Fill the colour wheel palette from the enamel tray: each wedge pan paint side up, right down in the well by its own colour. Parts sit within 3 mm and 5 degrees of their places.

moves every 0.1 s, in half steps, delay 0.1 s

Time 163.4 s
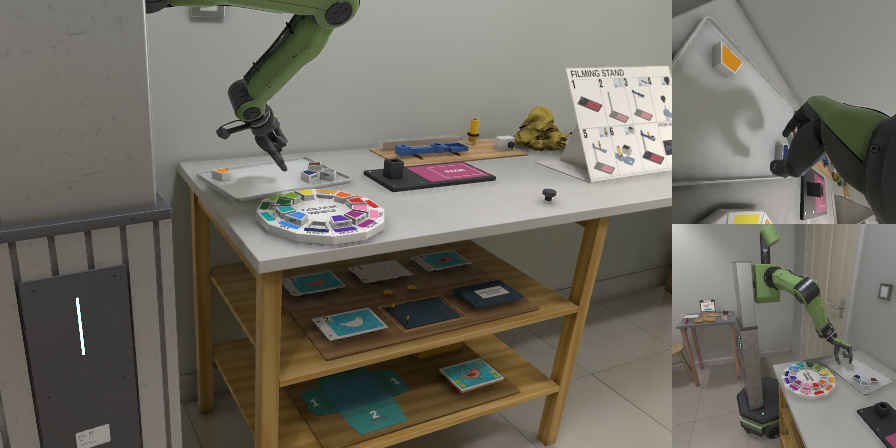C523 R476610607549585518472495596028t515517624i515576625m507544574r490540566e501513549

R501498562494472508500
R505500555493474507500
R509500547493474507500
R512500539493474510500
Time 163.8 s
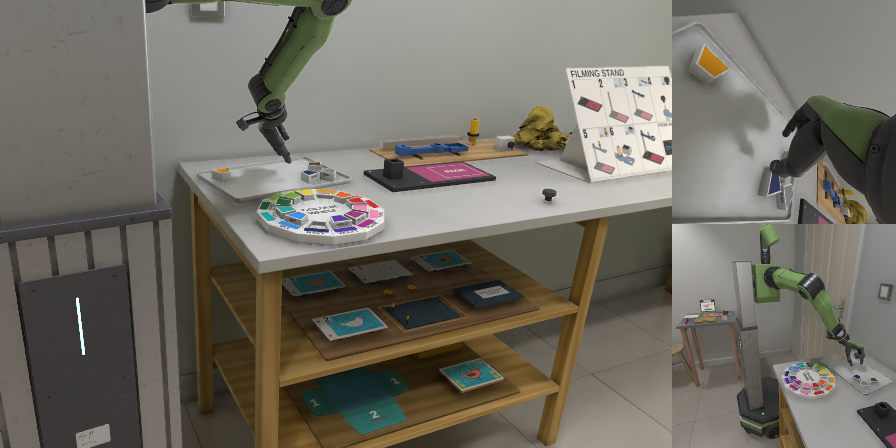C523 R476610620540589523453498588028t515517624i515576625m507544574r490540566e498510553

R516498529493476510500
R519498520493476510500
R521498513490476510500
R524498508490476510500
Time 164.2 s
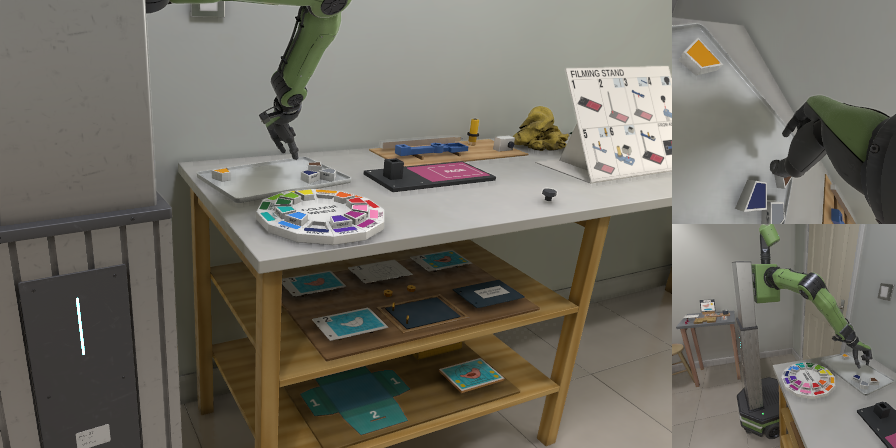C523 R479610626530592524438499578028t515517624i515576625m507544574r490540566e499510552

R525500501490474510500
R527500491490474510500
R533502480490474510500
R536504466490474510500
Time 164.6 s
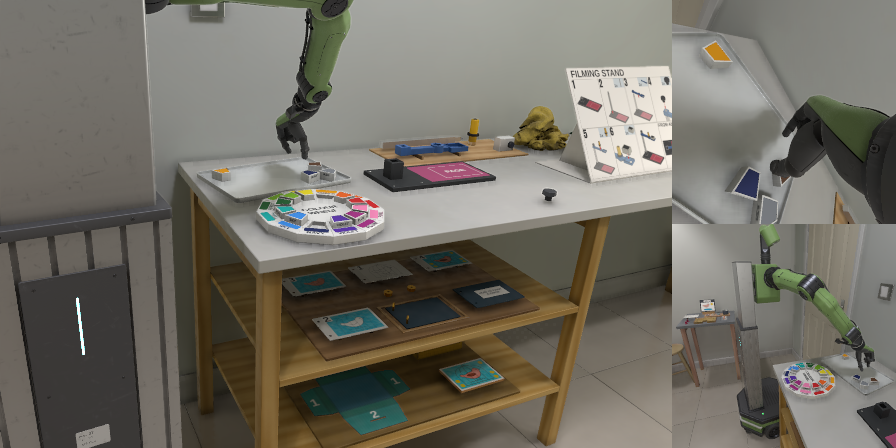C523 R484610625519596522424500565028t515517624i515576625m507544574r490540566e500512550

R534508460490476510500
R527508461493482507500
R519508471496488504500
R510504482496492501500
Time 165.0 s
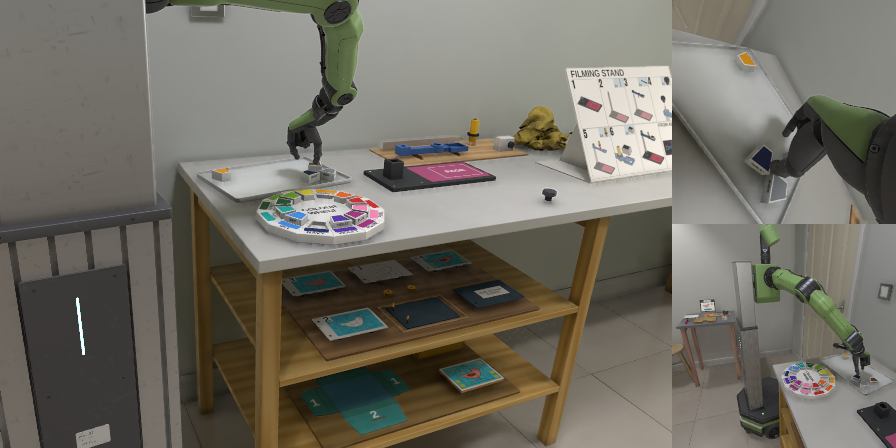C523 R491612617510598518415499553028t515517624i515576625m507544574r490540566e502514547

R504502493
hold
R500500500
hold
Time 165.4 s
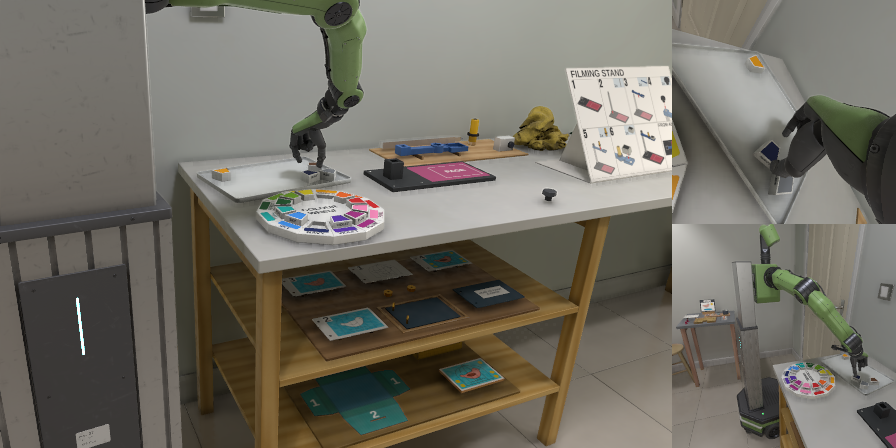C523 R492613616509598517414500551028t515517624i515576625m507544574r490540566e502515547

hold
R497512500506506495500
R497526500510510490500
R497530497514510489500
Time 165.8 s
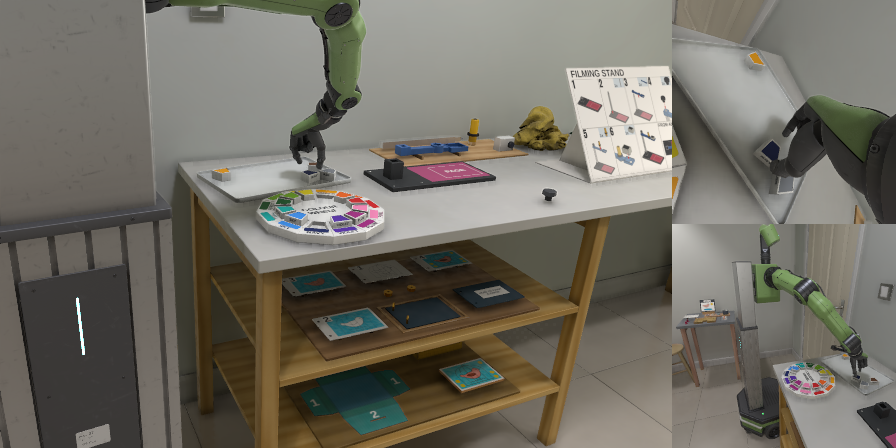C523 R492615616513597520416501554028t515517624i515576625m507544574r490540566e503516546

R497526497514508489500
R497518497510506493500
R499512499507504496500t500504500i500496500
R499506501t500508500i500492500
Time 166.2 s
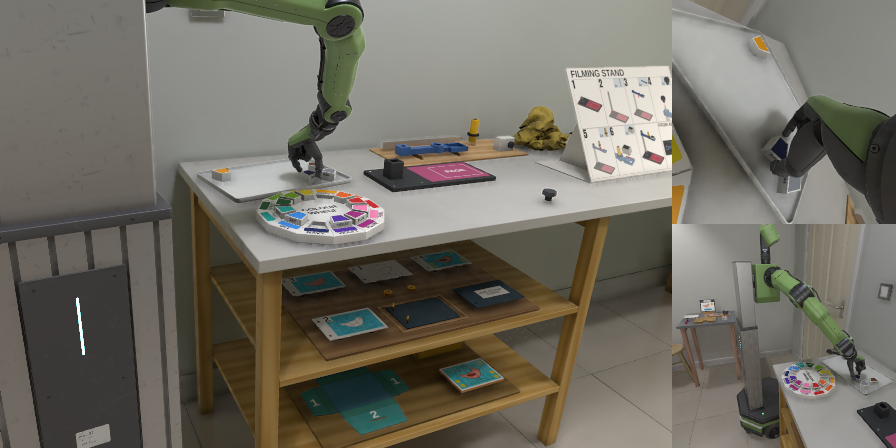C523 R492619616520594527418501558027t515518624i515575625m507544574r490540566e505520542

R499504501503502500500t500505500i500496500m500500499r500500499
Rt500502500i500498500m499500500r500499500
Ri500499500
Rt501505499i501494499m500500499r500500499
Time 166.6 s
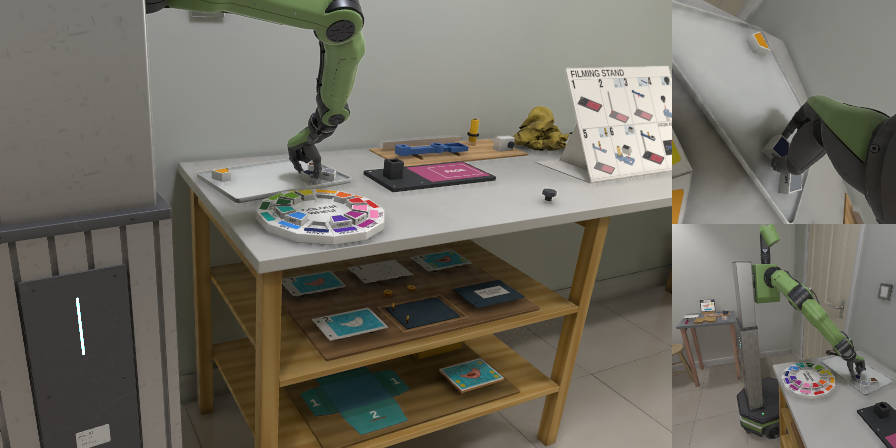C523 R492620616520594528419500559020t515522624i515571625m506544574r490540566e505521541

Rt501511498i501488498m500500497r500500497
Rt501514497i501486497
Rm500500497r500500497
Rt501514497i502486497m500500497r500500497
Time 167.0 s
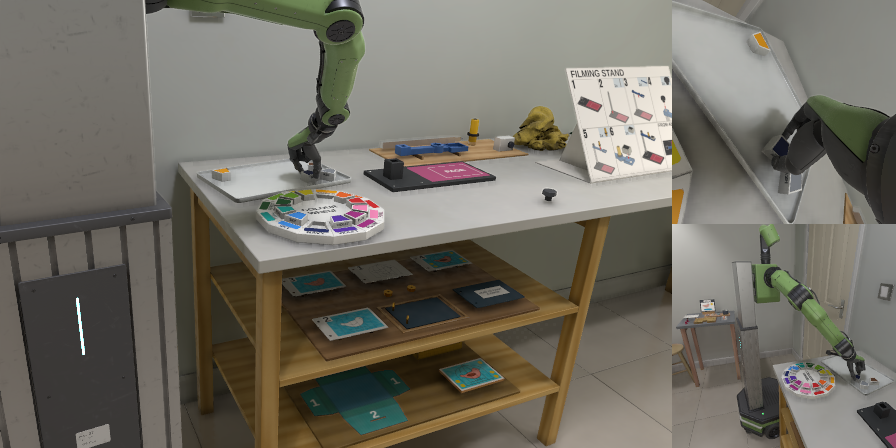C523 R492620616520594528419500559017t515524624i515568625m506544571r490540563e505521541

R500490500m500500497e500490500
R500476500m500500497r500500497e500476500
R499470499m500500497r500501497e500468500
R500476497e500476500
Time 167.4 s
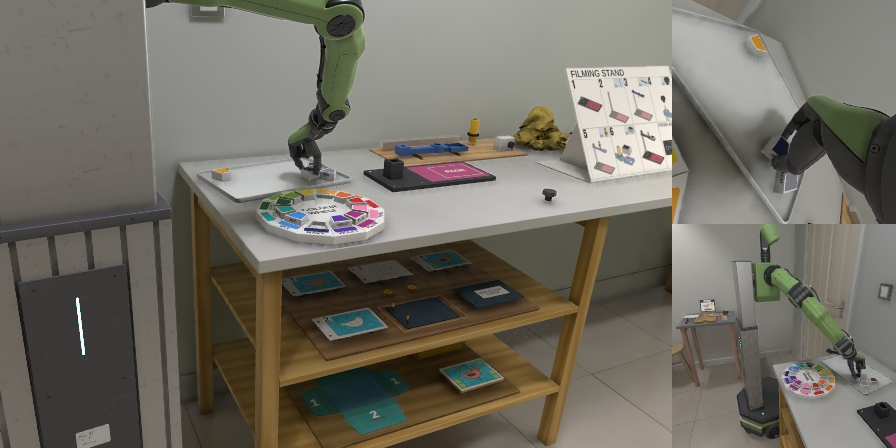C523 R492616616520594528419500559017t515524624i516568625m506544567r490540559e505517541

R500490497m500500497r500501498
hold
hold
Rm500501498r500501499
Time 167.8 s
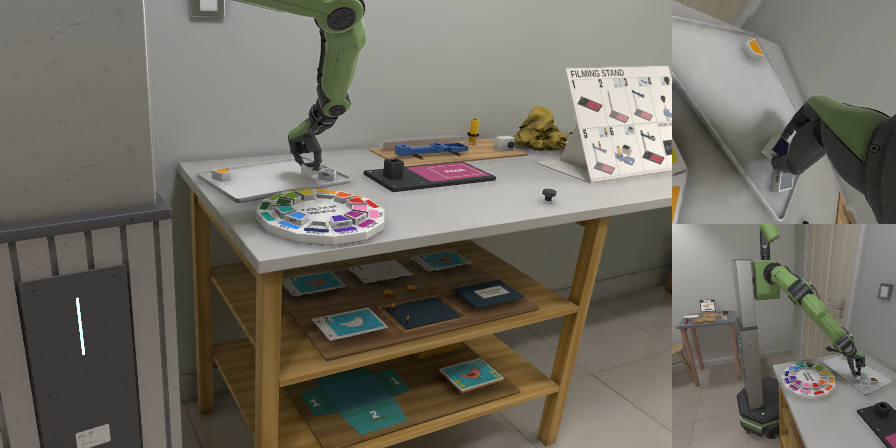C523 R492615616520594528419500559017t515524624i516568625m506544564r490541557e505516541

hold
R499496501
R497488506496498501500r500501499
R493482513494500503500
R482476528499508499500
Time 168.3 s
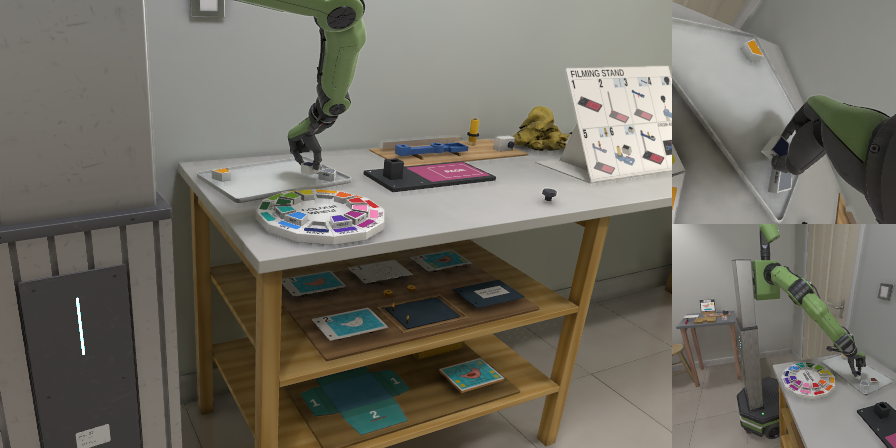C523 R492613617519595526418501558017t515524624i516568625m506545563r490542556e504513543

R469476534503516497500
R462482530507522496500
R460490519510524493500
R463494507510524493500
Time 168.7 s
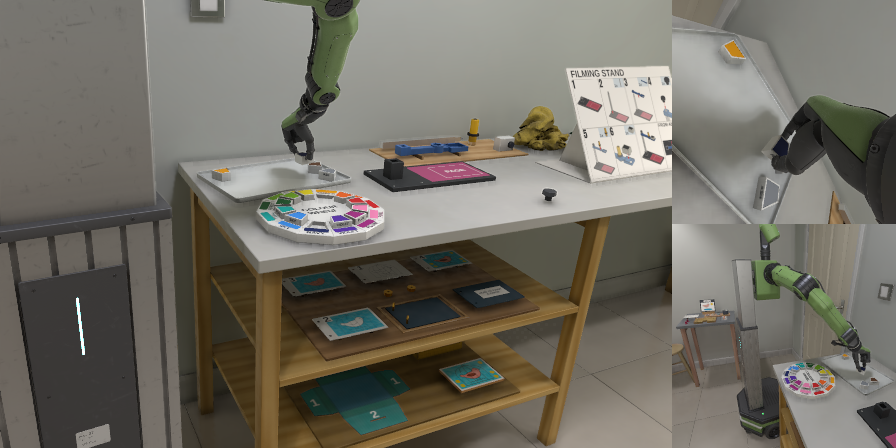C523 R485609623525593526426501568017t515524624i516568625m506545563r490543556e502510547

R468498495509526495500
R471500484509526495500
R472500477509526495500
R474500470507526496500
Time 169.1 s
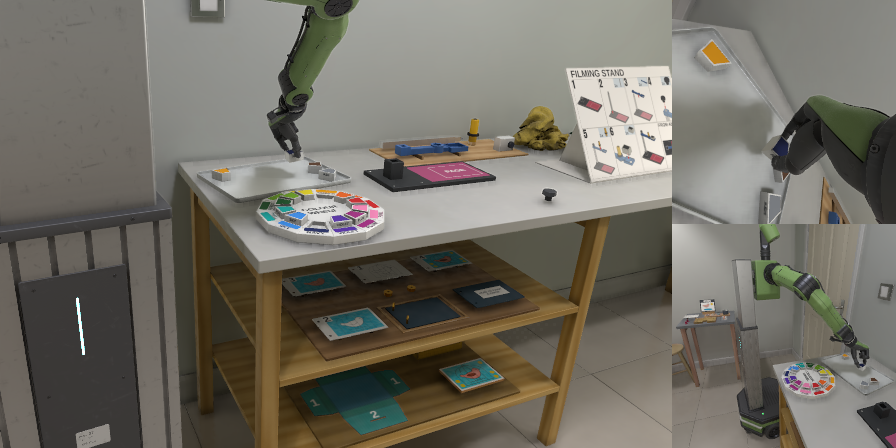C523 R479609621534590527440499580017t515524624i516568625m506545563r490543556e503511546

R477500461507528496500
R482500454506528495500
R485498449504528496500
R486498444503530497500
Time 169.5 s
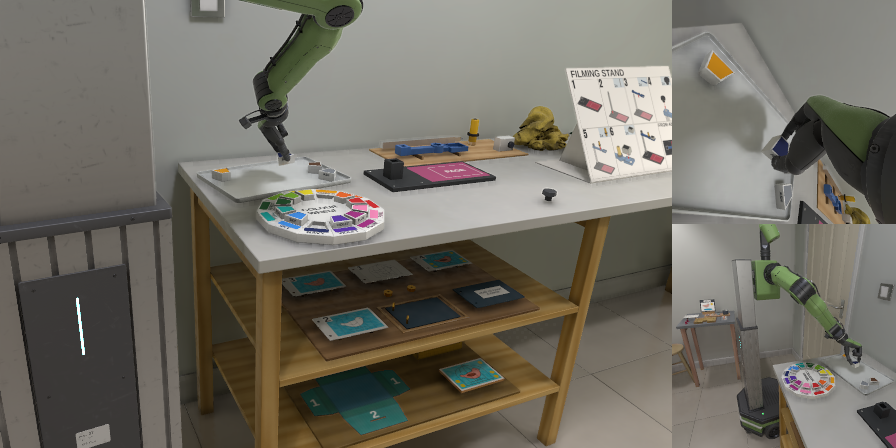C523 R475609612542588523458496590017t515524624i516568625m506545563r490543556e505516541

R486498439503532497500
R488496435503532497500
R491492432500532497500
R491490432500534497500
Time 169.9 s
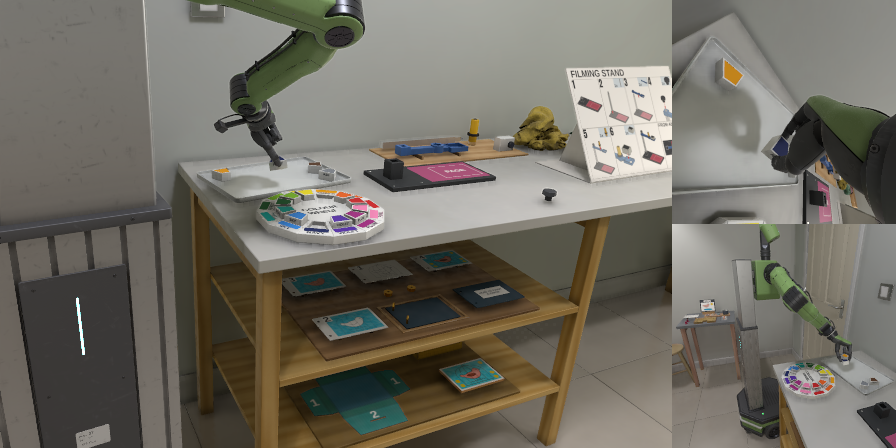C523 R472608599547587515479495598017t515524624i516568625m506545563r490543556e506525534

R489490436499532499500
R493490449499526499500
R497492465499518499500
R498496480499512499500
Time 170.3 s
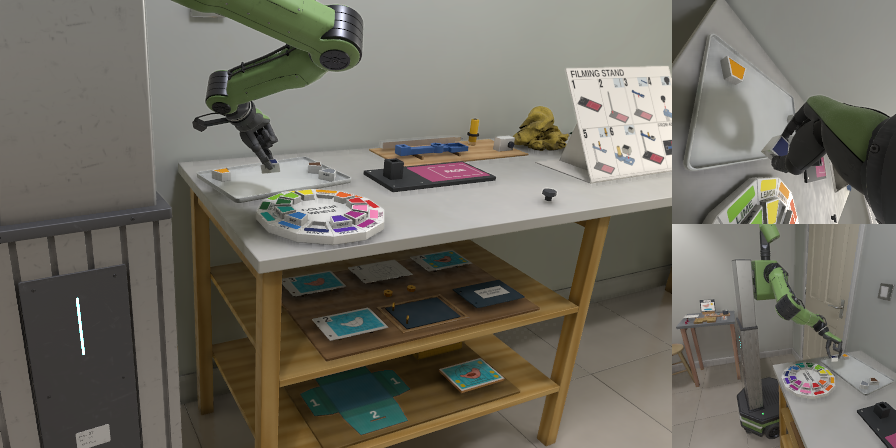C523 R471606586550586504500495600017t515524624i516568625m506545563r490543556e506533527

R497498491
hold
hold
hold
B495500500
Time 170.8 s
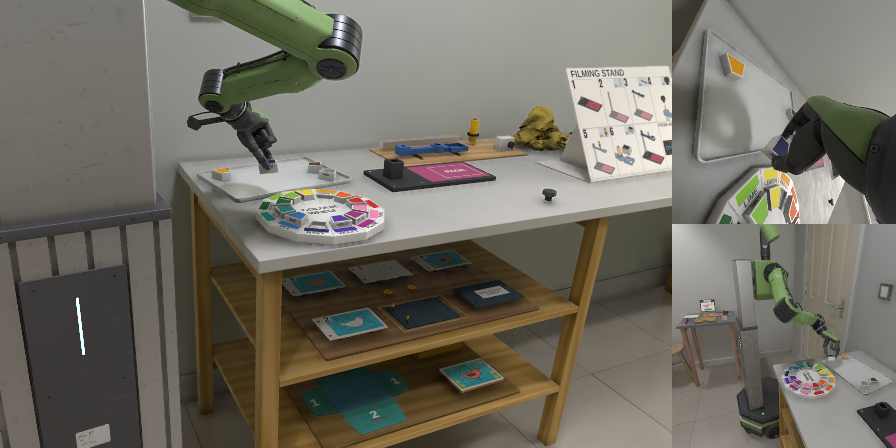C523 R470605585550586502504496600017t515524624i516568625m506545563r490543556e506535526

B484500500
B469500500
B457500500
B447500501
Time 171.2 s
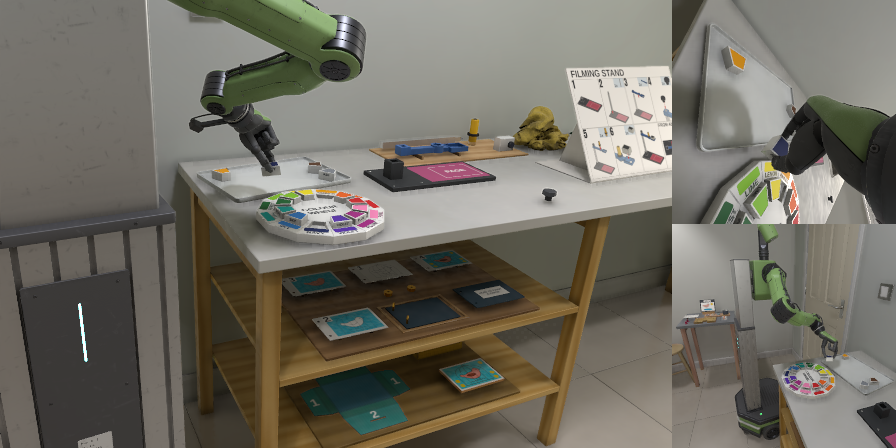C523 R475606578551586502504496600017t515524624i516568625m506545563r490543556e512535517

R502498496 B440500501
B437500501
B436500500
B440500500
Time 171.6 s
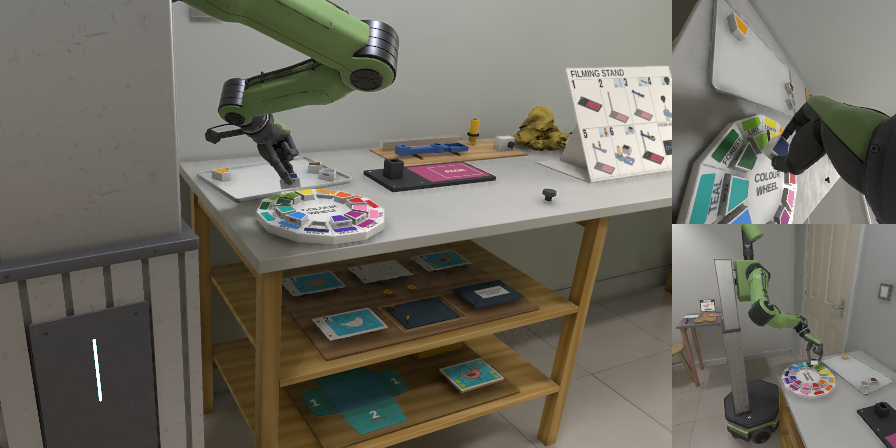C523 R488605556551586502503496600017t515524624i516568625m506545563r490543556e526535495

B445500500
B455500501
B466500501
B480500500
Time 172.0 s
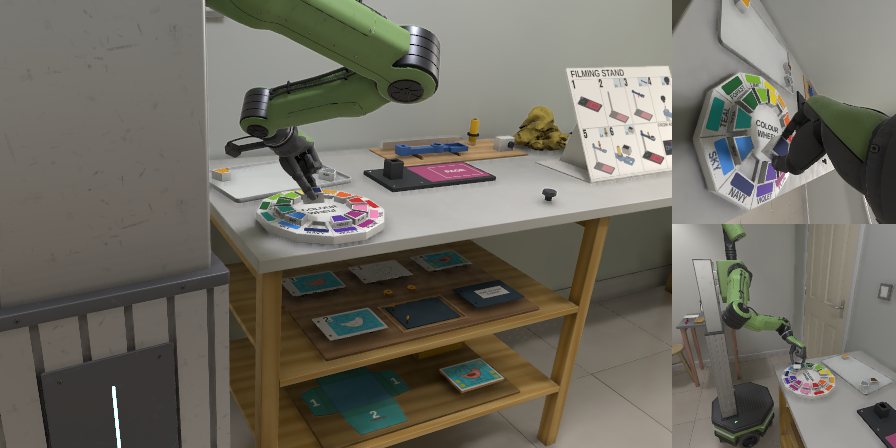C523 R500605537550586502503495600017t515524624i516568625m506545563r490543556e537535478

hold
hold
hold
hold
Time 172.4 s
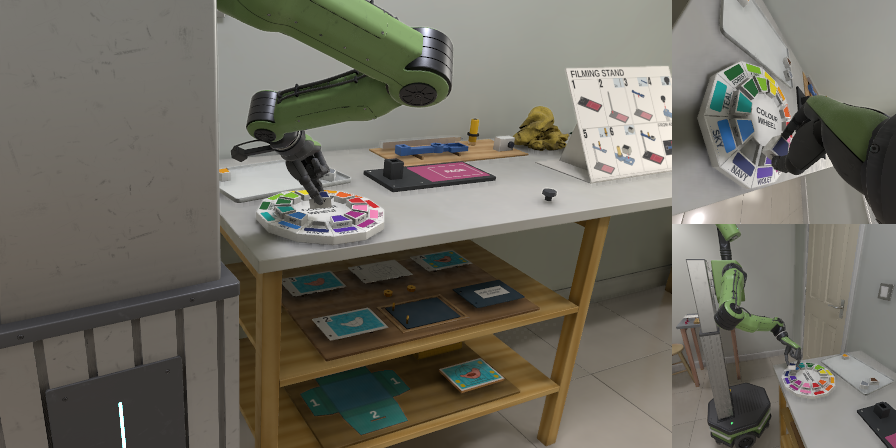C523 R502605535551586502503496600017t515524624i516568625m506545563r490543556e537535477

hold
hold
hold
hold
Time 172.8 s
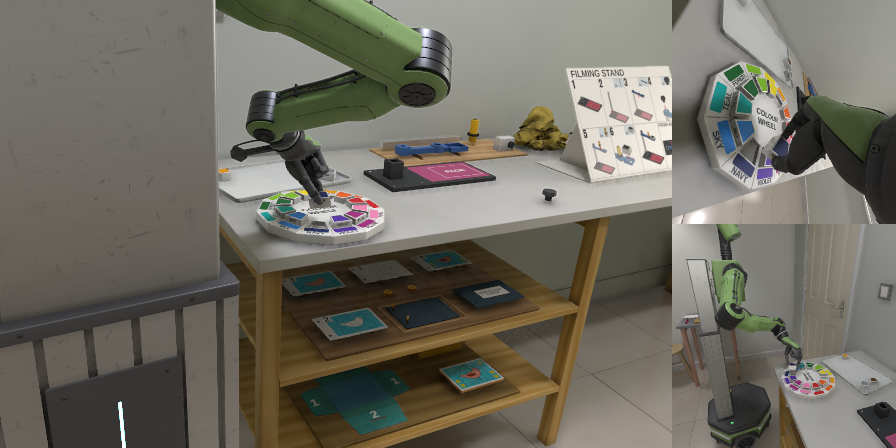C523 R502605535550586502503496600017t515524624i516568625m506545563r490543556e537535477

R500498500
R500486500e500486500
R499470499e500472500
R500462500e500462500
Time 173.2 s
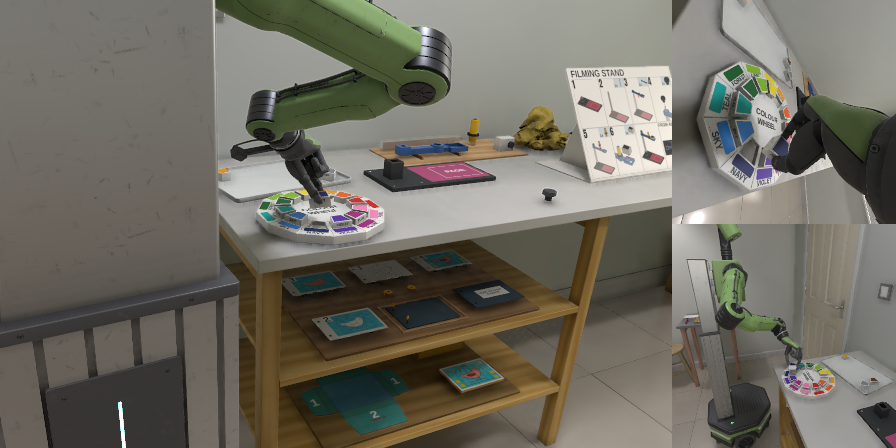C523 R502603535550586502503496600017t515524624i516568625m506545563r490543556e537532477

R500468500e500466500
R500480500e500480500
R500494500
hold
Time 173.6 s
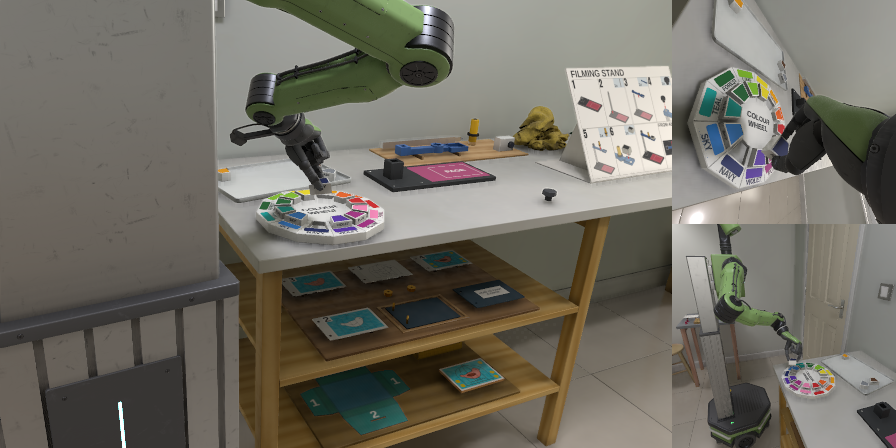C523 R502598535550586502503496600017t515524624i516568625m506545563r490543556e537527477

hold
hold
R499512499498500504500
R499526499498500510500
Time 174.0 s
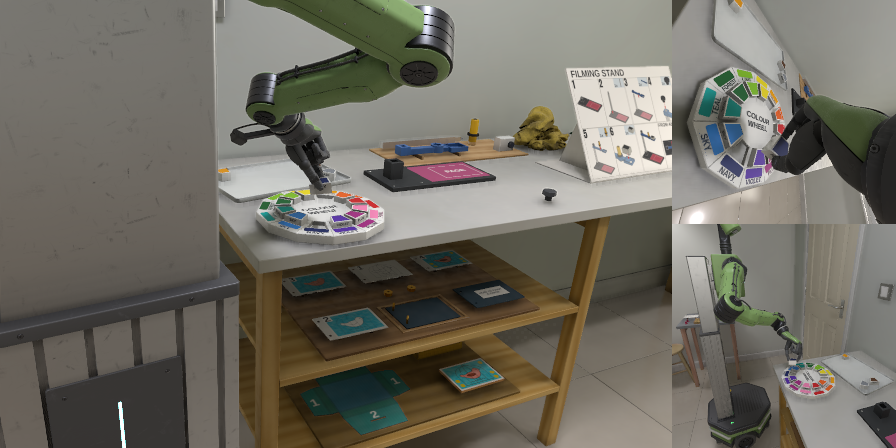C523 R502598535550586502503496600017t515524624i516568625m506545563r490543556e537528476

R500540500498500516500
R500544500498498516500
R501538499497498514500
R500528497500500511500
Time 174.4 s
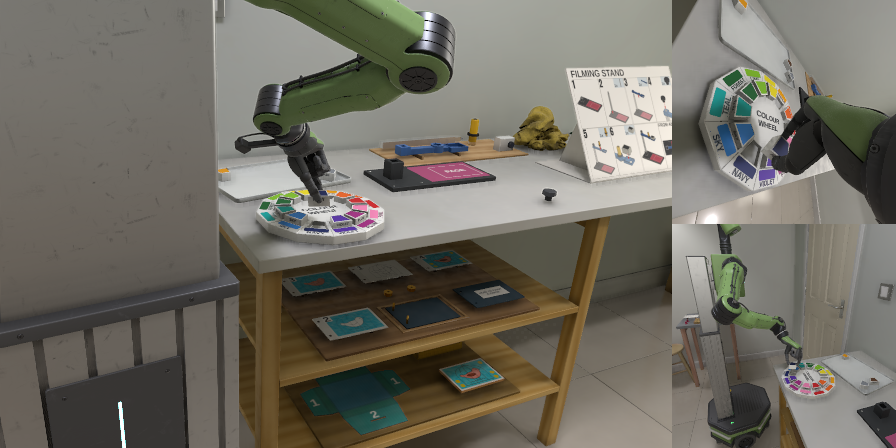C523 R502607535541591501503498600017t515524624i516568625m506545563r490543556e538530473

R499518499
R500510500500500503500
hold
hold
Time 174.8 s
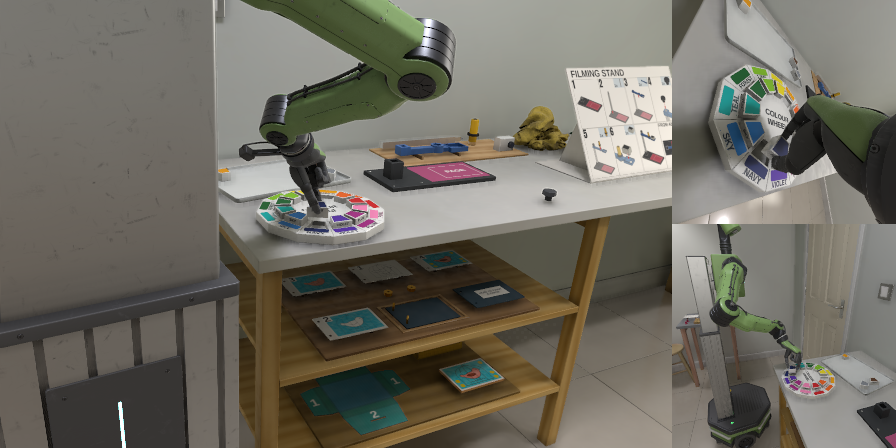C523 R501610535537593500503498600017t515524624i516568625m506545563r490543556e537531472

hold
R500512500500500503500
R501524501497498506500
R501528501497498506500
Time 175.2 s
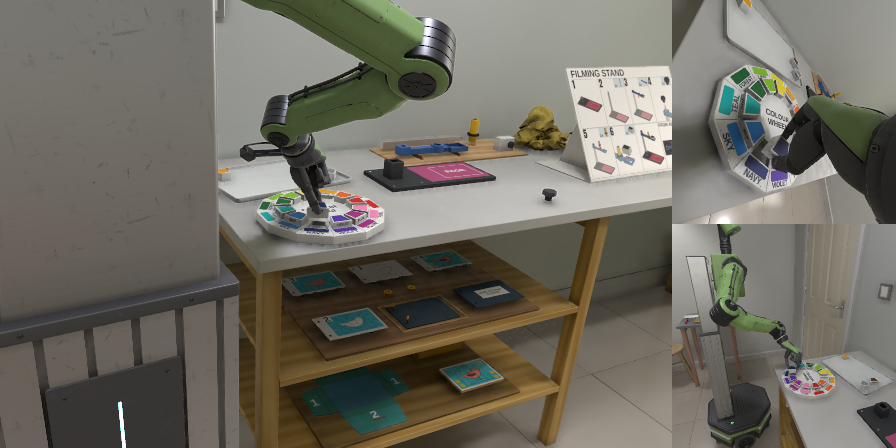C523 R502612535536593500503499600017t515524624i516568625m506545563r490543556e537533470

R500522500498500504500
R500516500498500504500
R500514500t501511498i501490497
R500508500t500504499i500497499
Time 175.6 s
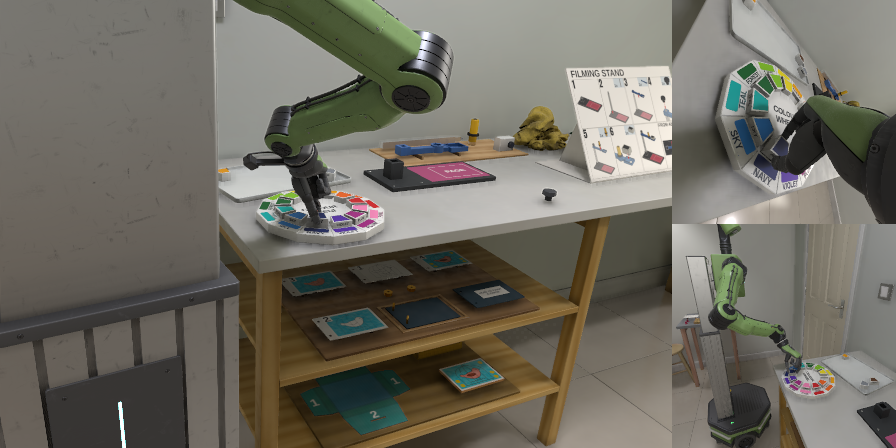C523 R502617535533594499502500600018t515524624i516568625m506545563r490543556e536536468

R500504500t500499500i500501500
Rt500498500i500502500
Rt500497500i500503500
Rt500496500i500504500
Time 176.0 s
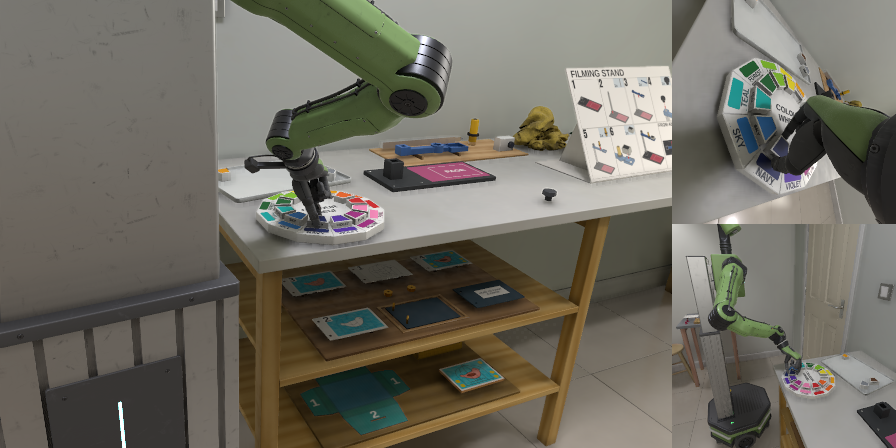C523 R502618535533594499502501600021t515522624i515570625m506545563r490543556e536537467

Rt500495500i500506500m500499505r500498504
Rt500497500m500499506r500497506
Rm500500507r500497507
R500498500m500500506r500499506
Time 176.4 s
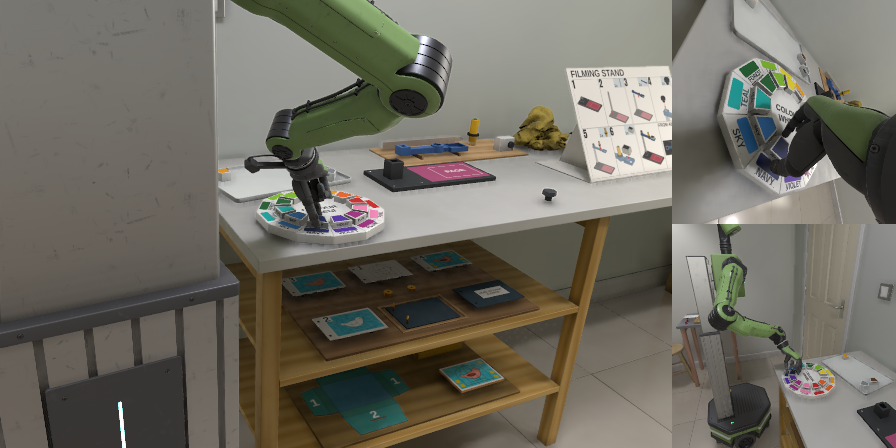C523 R502618535533594499502501600027t515517624i515576625m506544568r490540560e536537467

R499486501501500499500m500500505
R496474504503500497500r500501503
R484470518504494496500m500500502
R472472535504490493500
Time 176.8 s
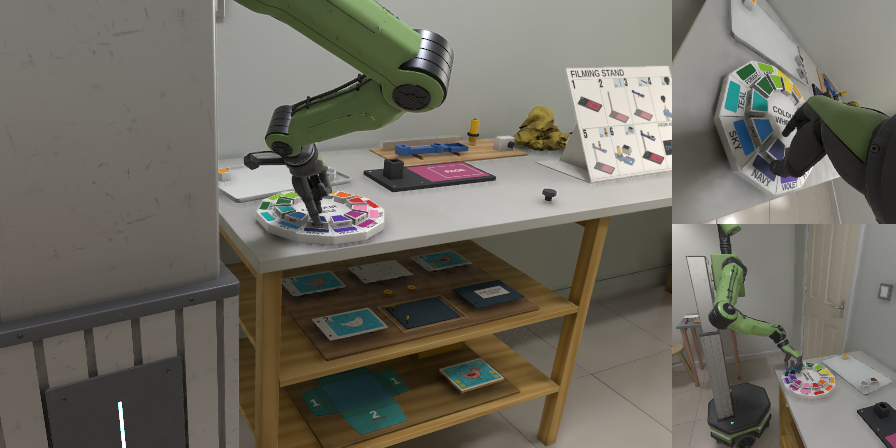C523 R501614536534594500502499600028t515517624i515577625m506544573r490540565e536534470

R459478555504486493500
R450484566506482495500
R447490572504480496500
R447496575504480496500
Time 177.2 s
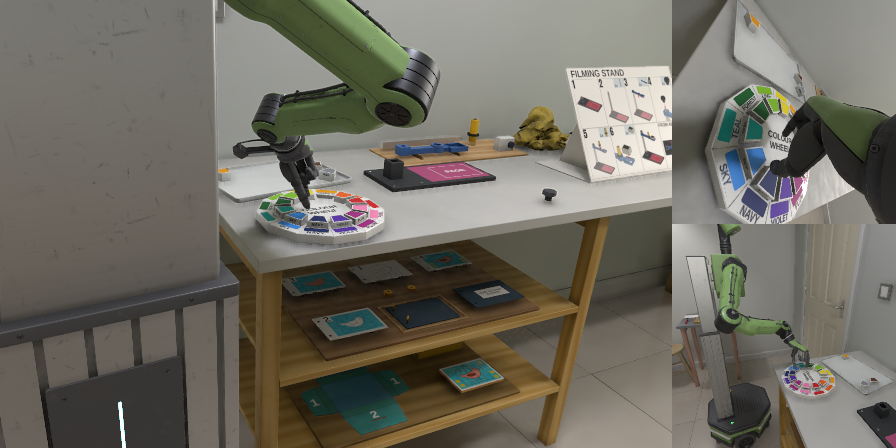C523 R492610548538592508490496599028t515517624i515577625m506544574r490540566e528547471

R445498576504480496500
R444498578504478496500
R440498579503478494500
R437498582502478493500
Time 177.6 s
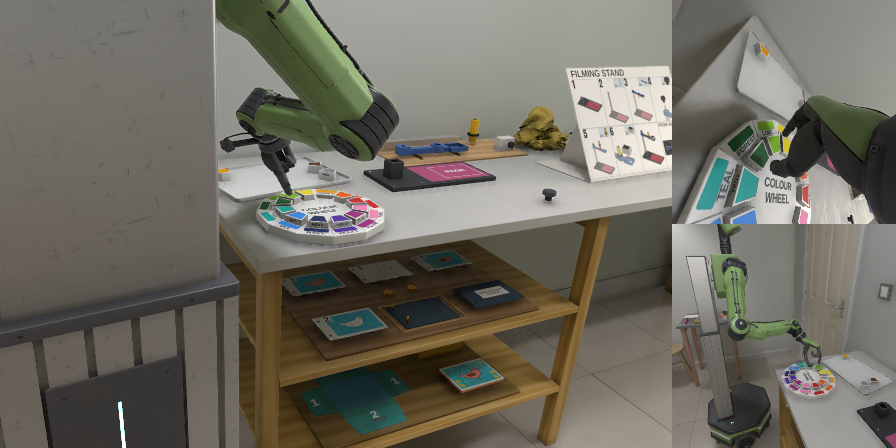C523 R479610566539591516474494596028t515517624i515577625m506544574r490540566e512560477

R433498583502478493500
R431500581502478493500
R430500580502476493500
R428500581502476493500
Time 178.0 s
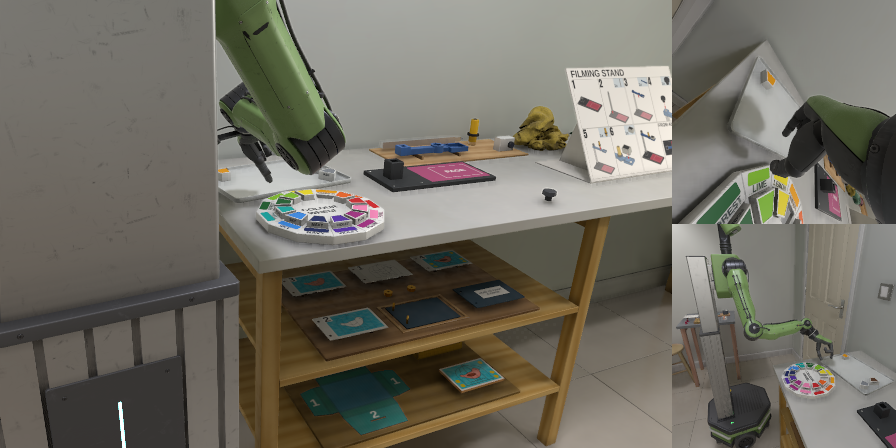C523 R465610582540589522460496591028t515517624i515577625m506544574r490540566e491566487

R427500580502476493500
R424502577502476493500
R429506570500478492500
R433508560500478492500
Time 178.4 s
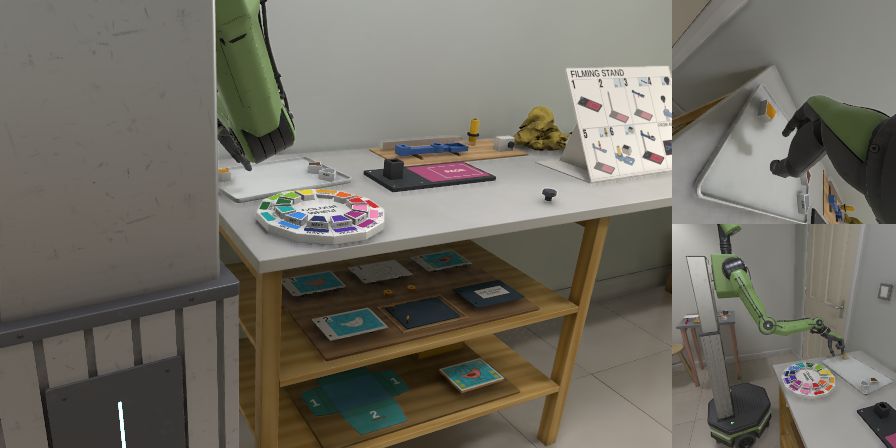C523 R450610599541586530444498583028t515517624i515577625m506544574r490540566e472563500

R448510544500482494500
R464512526500488497500
R481510512
R491506505500498500500
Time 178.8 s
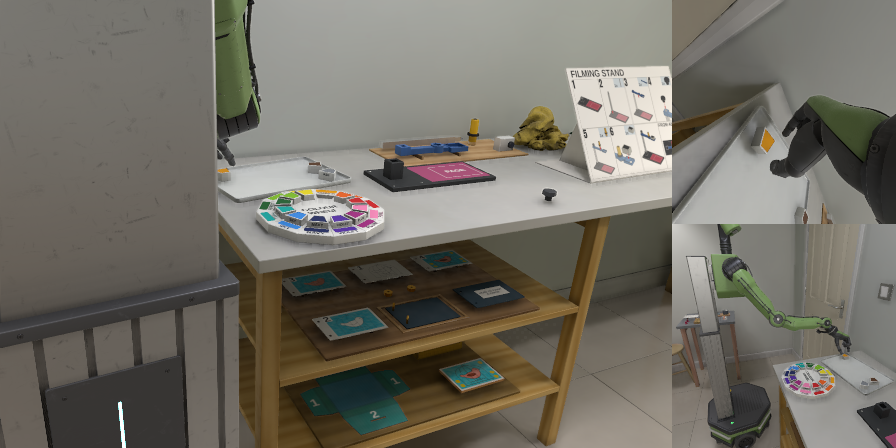C523 R440612607541585534435501576028t515517624i515577625m506544574r490540566e462558507

hold
hold
hold
R497514500500498500500
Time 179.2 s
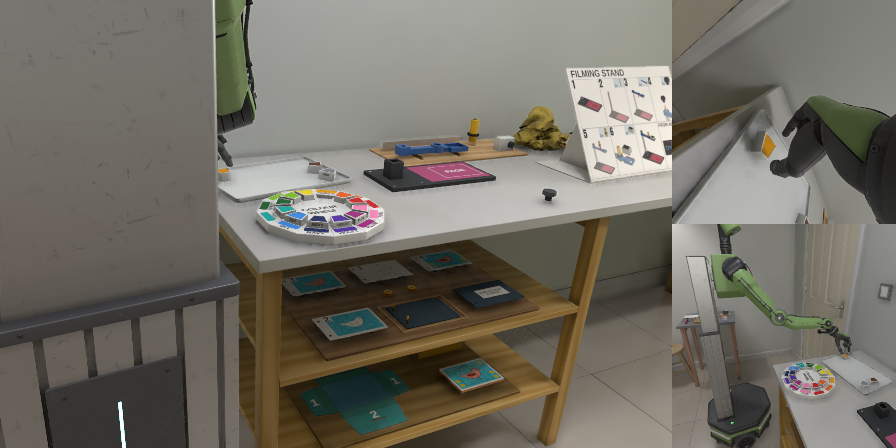C523 R439613608540585534435501576028t515517624i515577625m506544574r490540566e461558507

R497526500
R497530500
R499524501500500503500
R500518500
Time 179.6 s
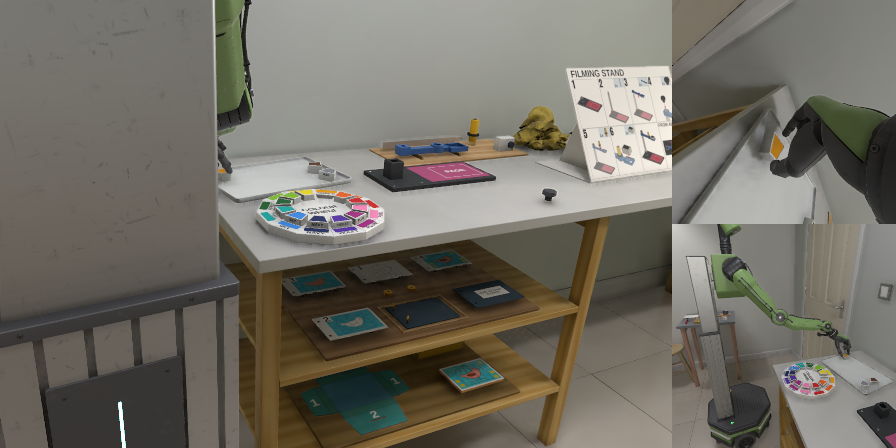C523 R439618608540585534434500575028t515517624i515577625m506544574r490540566e460557508

R500510500
hold
R500500500
Rt500504500i500496500
R500502500t500511500i500489500
